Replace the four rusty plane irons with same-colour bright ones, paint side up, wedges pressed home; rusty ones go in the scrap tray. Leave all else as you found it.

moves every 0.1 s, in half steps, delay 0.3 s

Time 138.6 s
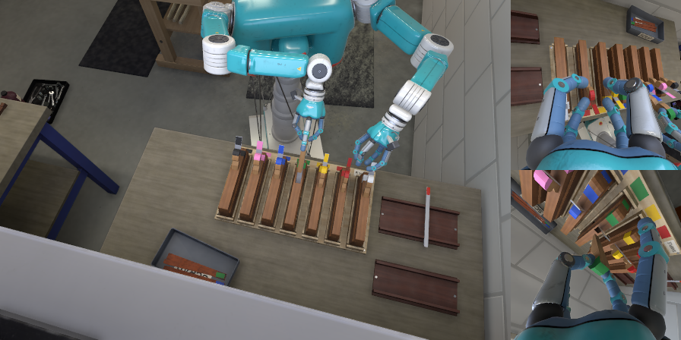C564 R524725383485582445597501475009t500490621i576500622m500512621r425500622e461680429 L561719357453575453431436467032t500523623i524500623m500477623r477500623e622703441

R498498501
hold
hold
R500500504500502500500
R500506504
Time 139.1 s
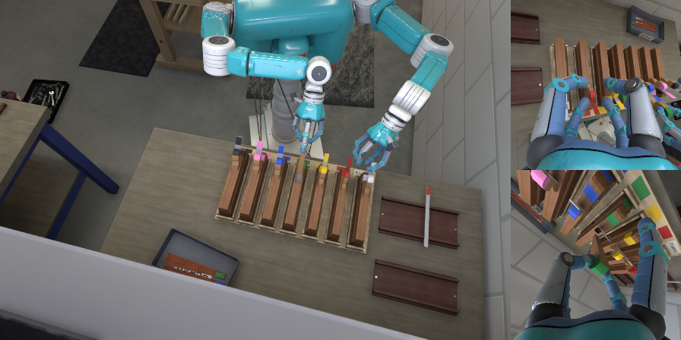C564 R523725382486582445597501475009t500490621i576500622m500512621r425500622e461681429 L561719357453575453431436467032t500523623i524500623m500477623r477500623e622703441

R501514504
R501518502499500498500
R499520496
R497518491
R495518487
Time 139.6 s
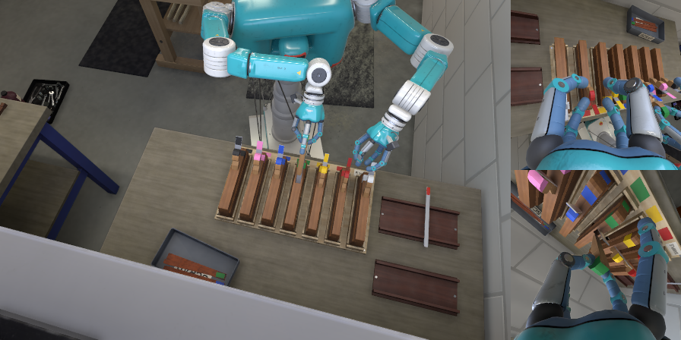C564 R524729382485582445597500475009t500490621i576500622m500512621r425500622e461682428 L561719357453575453431436467032t500523623i524500623m500477623r477500623e622703441

R494522485
R494530479
R494536472
R492544467
R489544466
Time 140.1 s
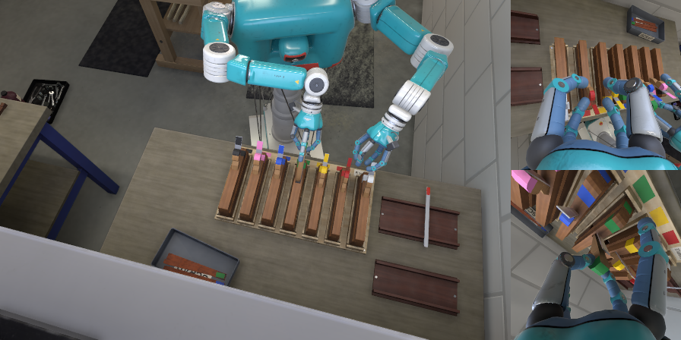C564 R522735378486582445597500475009t500490621i576500622m500512621r425500622e460687427 L561719357454575453431436467032t500523623i524500623m500477623r477500623e622703441

R490538472498500501500e502520495
R494528479
R496520484
R495516487
R496512489
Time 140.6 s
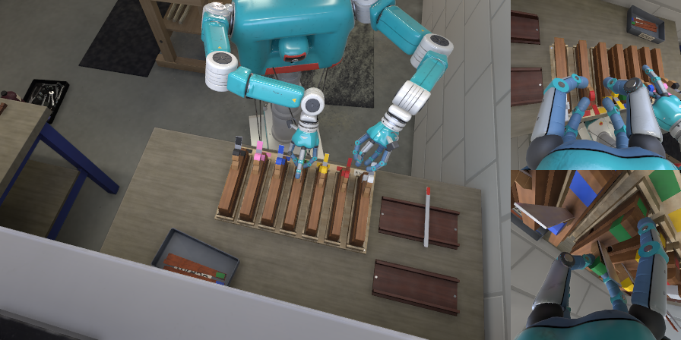C564 R520747369485582444597500475009t500490621i576500622m500512621r425500622e461693425 L561719357454575453431436467032t500523623i524500623m500477623r477500623e622703441

R495514487
hold
Rm500461462
R494512489500502500500
hold
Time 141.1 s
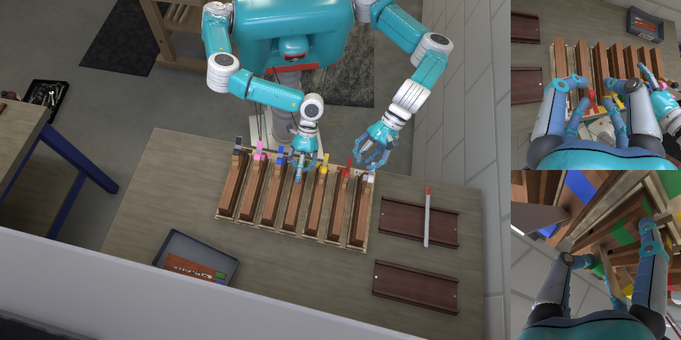C564 R520748368486582444597500475009t500489621i577500621m500511620r425500622e461695425 L561719358454575453431436467032t500523623i524500623m500477623r477500623e622703441

hold
R493506494
R496502500
R497496503
R498492507
R500492506
Rt500529475
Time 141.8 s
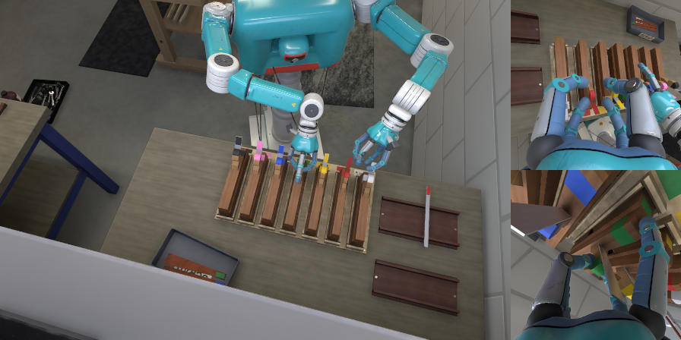C564 R520748368486582444597499475009t500489621i577500621m500511621r425500622e461695425 L561719358453575453431436467032t500523623i524500623m500477623r477500623e622703441

hold
hold
R499494503t500516489m500476484
Rt500499500i499500500m500499500
R500496500t500498500i499500500m500501500
Rt500498500i501500500m500503500
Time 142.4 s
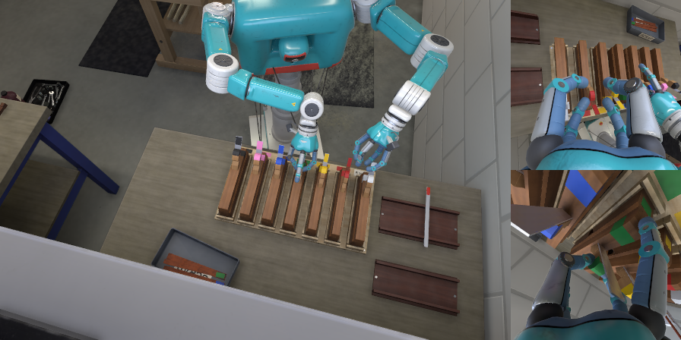C564 R520748369486582444597500474009t500489621i577500622m500512621r425500622e461694425 L561719357453575453431436467032t500523623i524500623m500477623r477500623e622703441

Rt500498499i501500500m500503499
R500496504t500495500i506500497m500505500r494500497
R501486508t500494501i511500494m500506501r488500494
R503474514502500499500i514500491r487500492
R506456521t500497501i513500491m500504501r489500493
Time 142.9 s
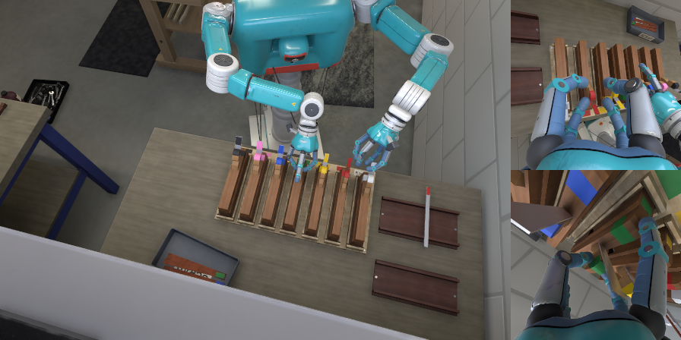C564 R520748368486582444597500474016t500485621i577500622m500515621r425500622e461694425 L561719357454575453431436467032t500523623i524500623m500477623r477500623e622703441

R508442527502500499500i508500493
R508426527502500499500i507500494m500502501r495500496
R507414525i506500495e504452516
R506410521t500499500r497500497e505448519
R504414518r497500497
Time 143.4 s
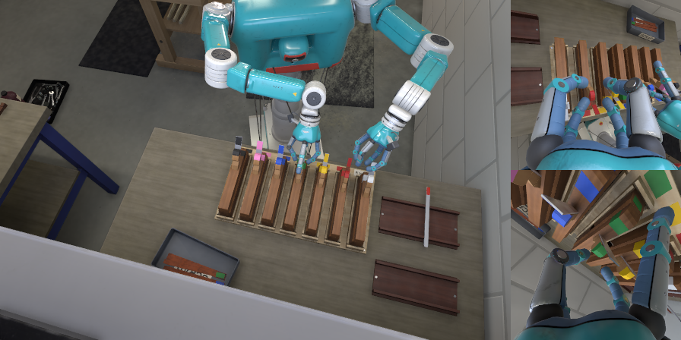C564 R521738373486583445597499474028t500479623i591500613m500521622r411500614e460690426 L561719357453575453431436467032t500523623i524500623m500477623r477500623e622703441

R502434512r496500497
R503456508
R501480504r497500497
R501492502r497500497
Rr497500497
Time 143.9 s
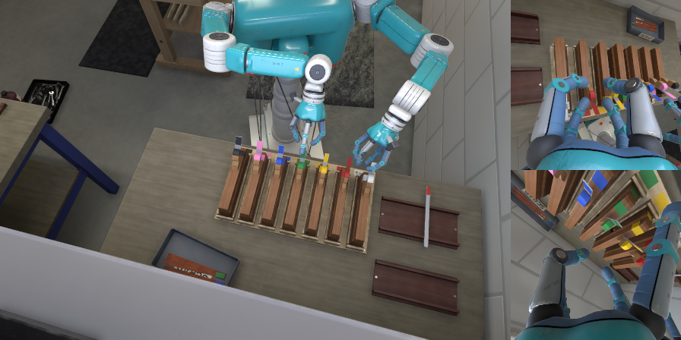C564 R523717377486583446597500474030t500478623i596500609m500522623r408500613e462678430 L561719357454575453431436467032t500523623i524500623m500477623r477500623e622703441

Rr497500497
B501500501
B508500506
B520500516
B533501530
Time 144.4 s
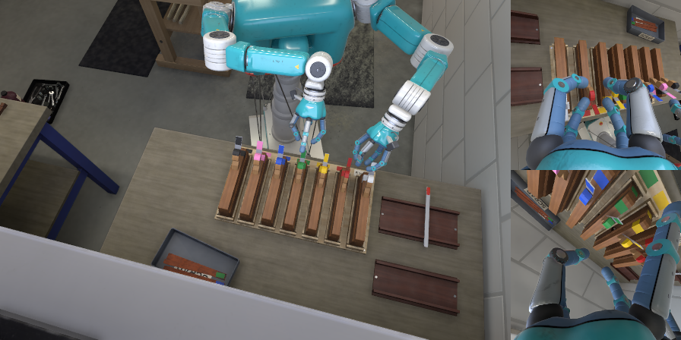C564 R523716377486583446597500474030t500478623i596500609m500522623r409500613e462678430 L561719357453575453431436467032t500523623i524500623m500477623r477500623e622703441

R503502497502500499500 L505502496 B545502541
R504500499 B554503546
B559505546
R502498499 B560506542
B556507533
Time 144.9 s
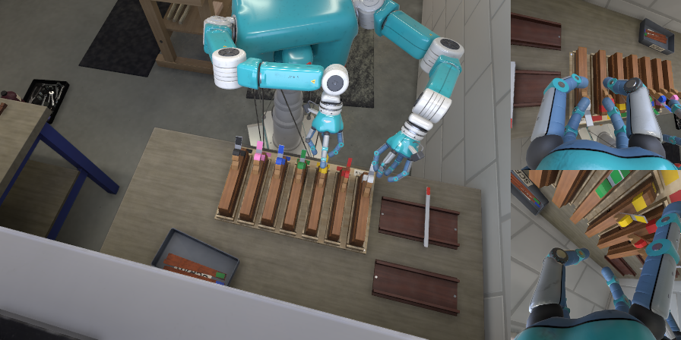C564 R541716360493583445599499486030t500478623i596500609m500522623r409500613e474678405 L581719345460575448435436459032t500523623i524500623m500477623r477500623e632703435

B549508521
B539509508
R493494505 L496494506 B526510496
hold
L494492507
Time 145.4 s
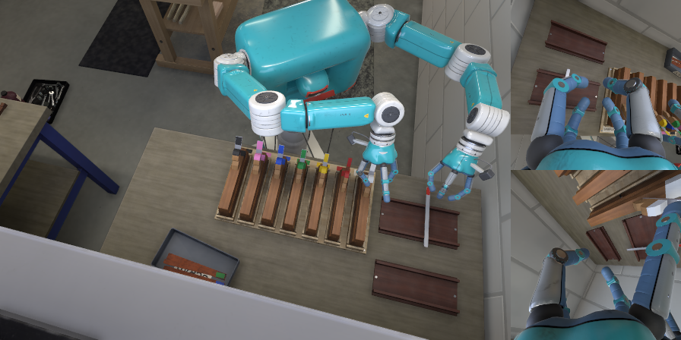C564 R572717338503583445600499504030t500478623i596500609m500522623r409500613e498678371 L615720330470575442444436447032t500523623i524500623m500477623r477500623e647703429

hold
hold
hold
hold
hold
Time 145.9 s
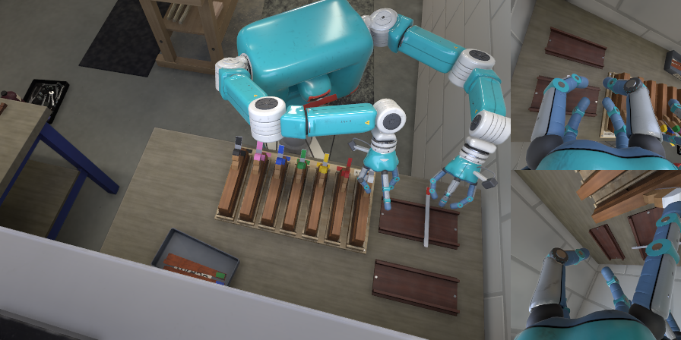C564 R568716335501583444600499501030t500478623i596500609m500522623r409500613e495678370 L611719327468575442442436449032t500523623i524500623m500477623r477500623e647703423

R501496504
hold
hold
R495502515500502500500t500502500m500498500r495500495 L487500500501502502500 B500500500
R490508529500506500500t500505498i499500500m500491497r495500496 L472508500502506506500
